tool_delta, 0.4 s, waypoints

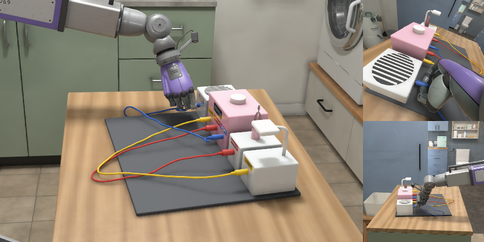R 55 634 1359, 32 93 18, 20 12 -97, 0, tips 15 35 106, 20 54 102, 7 32 70, -8 29 64, -17 31 57. Base. Camera 675, 2 44 90, 100 -4 0

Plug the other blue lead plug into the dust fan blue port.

R503497502518499507501t505519485i504482485m500500500r500500498l501500501 B500500500
